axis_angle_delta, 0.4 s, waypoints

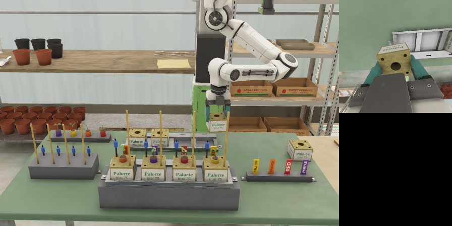R 609 -10 134, 0 0 -100, 14 -99 0, 75. Base. Camera 1905 -155 738, -91 -4 -41, -5 100 0

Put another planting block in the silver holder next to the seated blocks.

position: 2.1 -13.5 -2.4; rotation: -0.06 -0.04 -1.00 6.8; gripper: 7.1
base: 0.0 0.0 0.0
